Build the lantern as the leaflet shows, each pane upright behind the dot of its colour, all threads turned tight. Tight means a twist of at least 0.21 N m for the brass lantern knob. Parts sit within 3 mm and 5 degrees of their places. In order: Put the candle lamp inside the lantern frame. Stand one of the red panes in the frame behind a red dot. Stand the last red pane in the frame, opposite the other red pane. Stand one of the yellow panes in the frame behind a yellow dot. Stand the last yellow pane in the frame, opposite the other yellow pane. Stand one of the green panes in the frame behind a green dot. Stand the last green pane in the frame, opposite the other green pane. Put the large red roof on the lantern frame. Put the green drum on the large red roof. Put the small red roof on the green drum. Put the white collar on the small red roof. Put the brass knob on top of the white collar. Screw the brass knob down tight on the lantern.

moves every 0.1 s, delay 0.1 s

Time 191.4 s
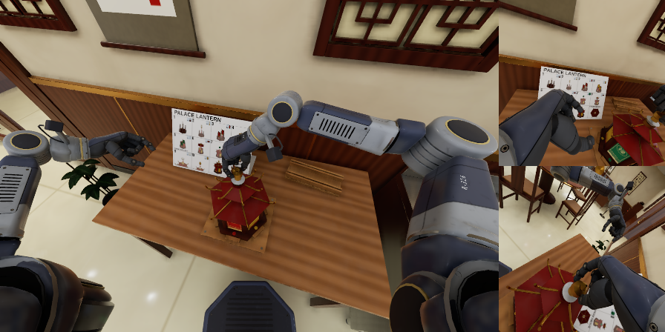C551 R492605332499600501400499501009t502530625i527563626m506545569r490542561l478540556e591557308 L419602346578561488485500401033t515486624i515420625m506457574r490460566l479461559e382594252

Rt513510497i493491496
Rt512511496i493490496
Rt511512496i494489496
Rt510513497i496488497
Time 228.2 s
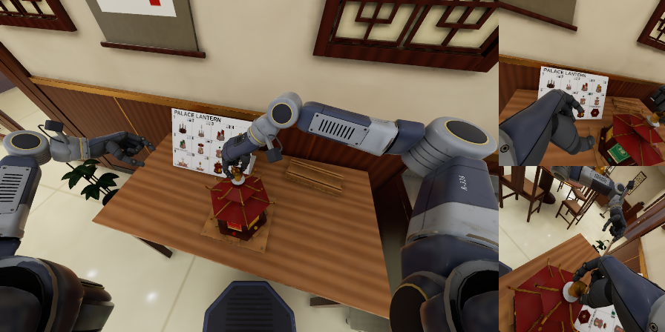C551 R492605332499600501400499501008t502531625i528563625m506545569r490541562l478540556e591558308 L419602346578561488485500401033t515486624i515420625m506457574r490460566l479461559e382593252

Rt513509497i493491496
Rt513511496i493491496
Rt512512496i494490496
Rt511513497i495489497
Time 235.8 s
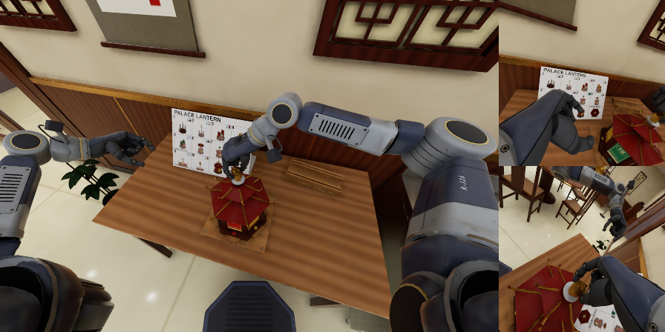C551 R492605332499600501400499501006t500532625i530562625m506545569r490541562l478540556e591558308 L419602346578561488485500401033t515486624i515420625m506457574r490460566l479461559e382593252

Rt511508498i493492496
Rt512509497i492492496
Rt513509497i493491496
Rt513511497i494490497
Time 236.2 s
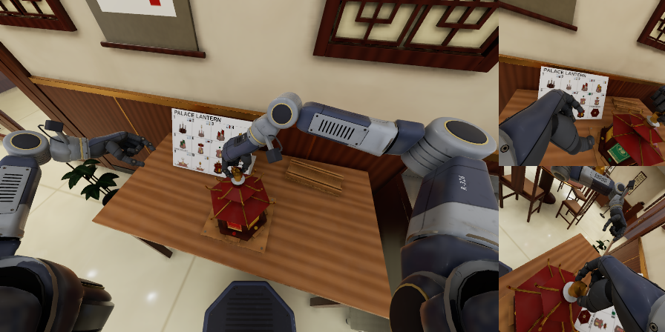C551 R492606332500600501400500501012t506528625i523566625m506545569r490541562l478540556e591558308 L419602346578561488485500401033t515486624i515420625m506457574r490460566l479461559e382593252

Rt512512497i495489497
Ri496489497
Rt504500500i496501500
Rt502497499i498504500
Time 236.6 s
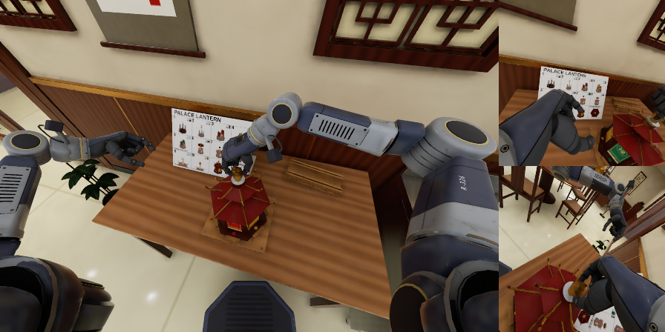C551 R492606332499600501400499501016t513526625i516568625m506545569r490541562l478540556e591558308 L419602346578561488485500401033t515486624i515420625m506457574r490460566l479461559e382593252

Rt501496499i499505500
Rt497497499i504503499
Rt490501500i511500500
Rt484506500i515495500
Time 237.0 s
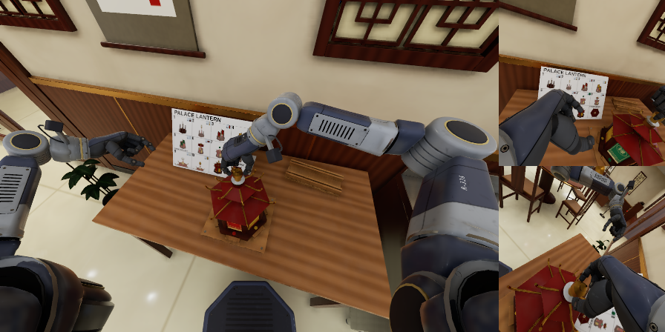C551 R492605332500600501400500501021t510522624i520572625m506545569r490541562l478540556e591558308 L419602346578561488485500401033t515486624i515420625m506457574r490460566l479461559e382594253

Rt485509500i514492500
Rt493509500i507491500
Rt503511500i499490499
Rt509512499i493488497
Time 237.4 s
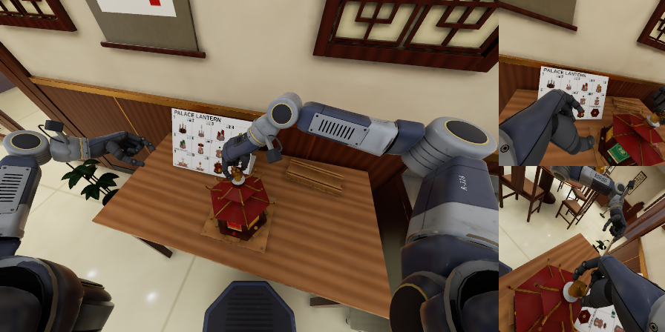C551 R492605332500600501400500501005t497533625i532561625m506545569r490541562l478540556e591558308 L419602346578561488485500401033t515486624i515420625m506457574r490460566l479461559e382594253

Rt510512499i493489497
Rt511507500i494492497
Ri494492497
Rt512507499i493492497
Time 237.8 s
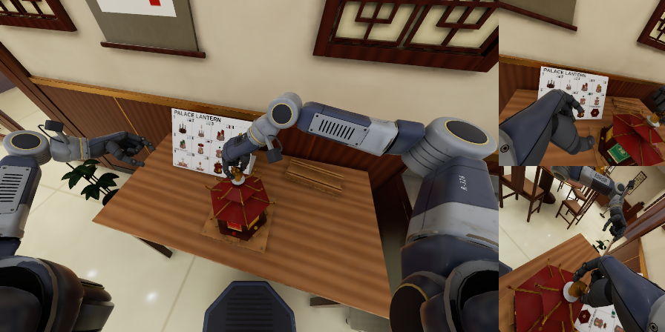C551 R492605332500600501400500501006t500533625i529562625m506545569r490541562l478540556e591558308 L419602346578561488485500401033t515486624i515420625m506457574r490460566l479461559e382593252

Rt513508498i493492496
Rt513509497i492492496
Rt514510497i493491496
Rt513511497i494490497
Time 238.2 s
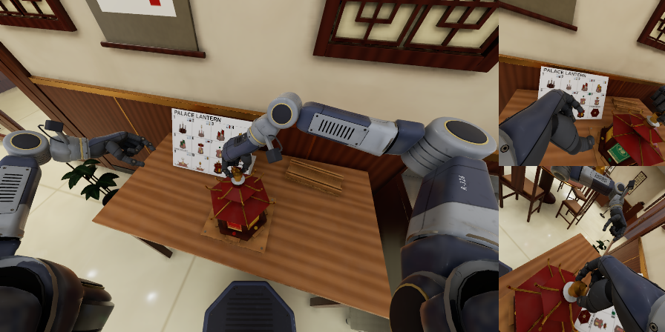C551 R492606332500600501400500501013t507528625i522566625m506545569r490541562l478540556e591558308 L419602346578561488485500401033t515486624i515420625m506457574r490460566l479461559e382593252

Rt511513497i495489497
Rt509513496
Rt503498499i498503500
Rt501495499i499505500
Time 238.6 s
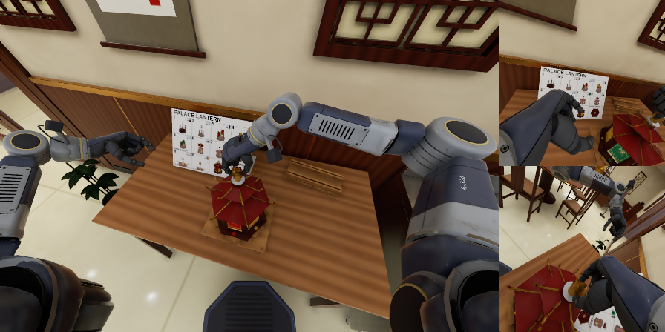C551 R492606332499600501400499501016t514526625i515568625m506545569r490541562l478540556e591558308 L419602346578561488485500401033t515486624i515420625m506457574r490460566l479461559e382593252

R501499498t499496500i502504500
Rt493499500i508501500
Rt486504500i513497500
Rt484508500i515493500
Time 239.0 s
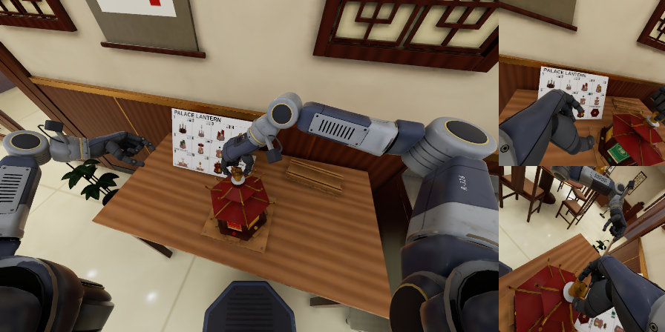C551 R492605332500600501400500501020t506523624i524571625m506545569r490541562l478540556e591558308 L419602346578561488485500401033t515486624i515420625m506457574r490460566l479461559e382594253

Rt489509500i510492500
Rt498510500i502491499
Rt507512500i495489498
Rt511513499i493488497
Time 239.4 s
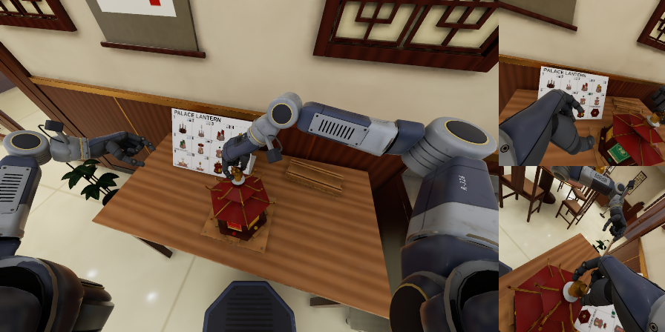C551 R492605332500600501400500501004t498534625i531561625m506545569r490541562l478540556e591558308 L419602346578561488485500401033t515486624i515420625m506457574r490460566l479461559e382594252

Rt511507500i494491498
Rt511507500i494491497
Rt512506499i494492496
Rt512507498i493492496
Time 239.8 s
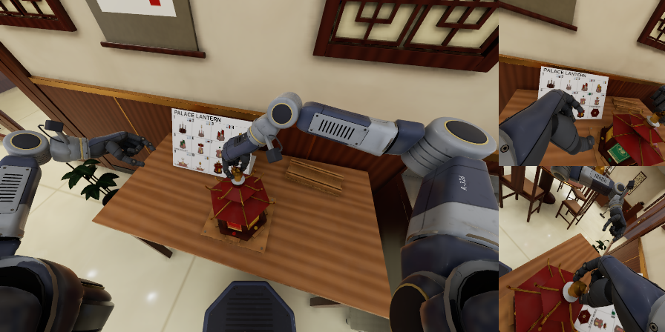C551 R492605332499600501400499501007t501532625i529562625m506545569r490541562l478540556e591558308 L419602346578561488485500401033t515486624i515420625m506457574r490460566l479461559e382593252

Rt513508497i492492496
Rt513509497i492491496
Rt513511497i493490497
Rt512512497i495489497
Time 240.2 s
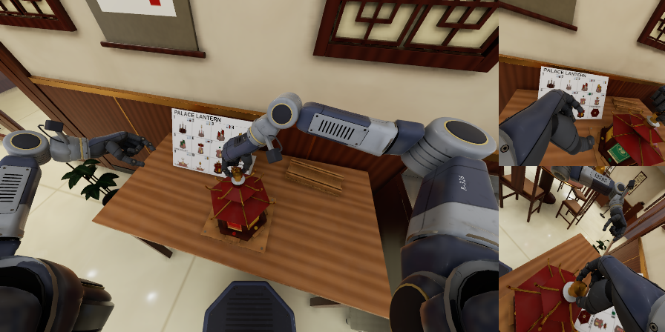C551 R492606332500600501400500501013t508527625i520566625m506545569r490541562l478540556e591558308 L419602346578561488485500401033t515486624i515420625m506457574r490460566l479461559e382593252

Ri496489497
Rt505499500i497502500
Rt503496500i498504500
Rt502496500i500505500
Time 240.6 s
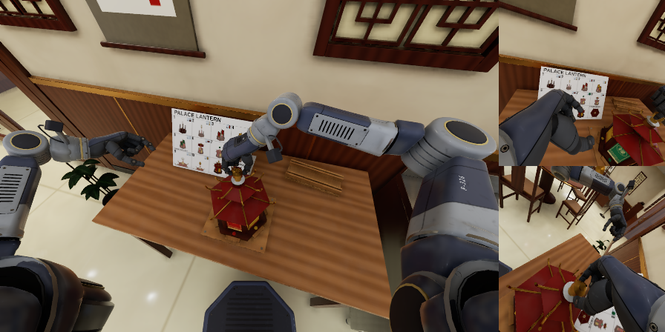C551 R492606332499600501400499501018t513524625i515570625m506545569r490541562l478540556e591558308 L419602346578561488485500401033t515486624i515420625m506457574r490460566l479461559e382593252

Rt496498500i505503500
Rt489502500i512499500
Rt484506500i515494500
Rt486508499i513492499
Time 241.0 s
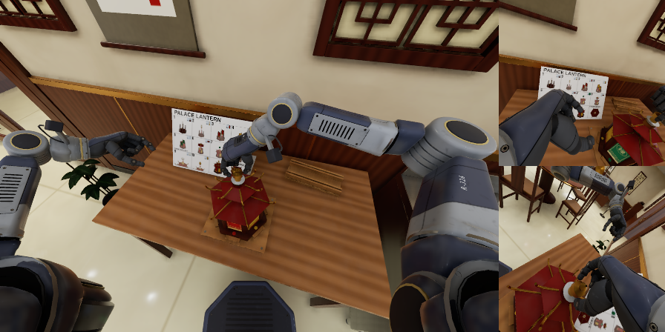C551 R492605332500600501400500501018t503525625i527570625m506545569r490541562l478540556e591558308 L419602346578561488485500401033t515486624i515420625m506457574r490460566l479461559e382594253

Rt494509499i505491499
Rt504511500i498489499
Rt510513499i493487497
Rt511508500i493491498
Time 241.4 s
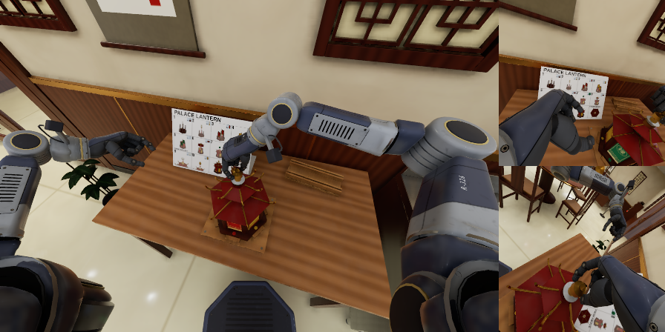C551 R492605332500600501400500501004t499534625i531560625m506545569r490541562l478540556e591558308 L419602346578561488485500401033t515486624i515420625m506457574r490460566l479461559e382593253

hold
Rt511507499i494492497
Rt512507499i493492497
Rt514507498i493492496
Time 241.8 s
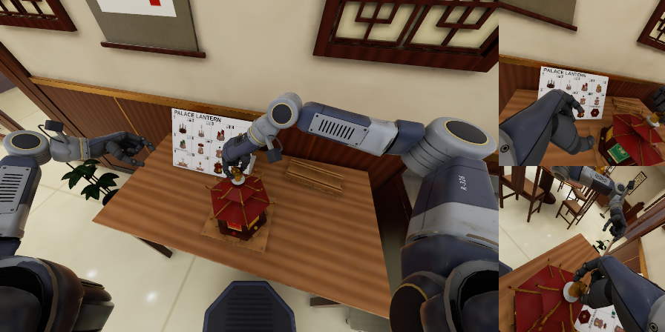C551 R492605332499600501400499501006t500532624i528562625m506545569r490541562l478540556e591558308 L419602346578561488485500401033t515486624i515420625m506457574r490460566l479461559e382594253

Rt514508498i492492496
Rt515509497i493491496
Rt515511497i493491497
Ri495490497
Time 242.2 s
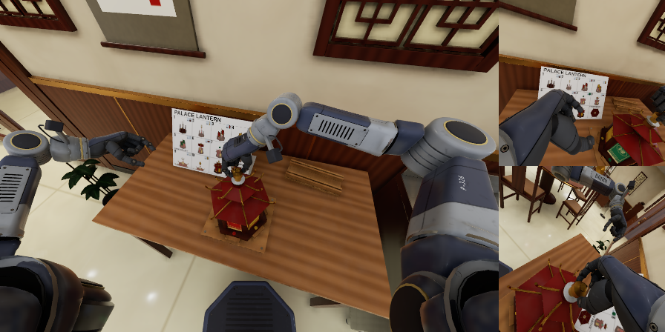C551 R492606332500600501400499501013t505528624i520566625m506545569r490541562l478540556e591558308 L419602346578561488485500401033t515486624i515420625m506457574r490460566l479461559e382593253

Rt510512497
Rt508506499i499494499
Rt507498500i499503500
Rt507494501i499506500
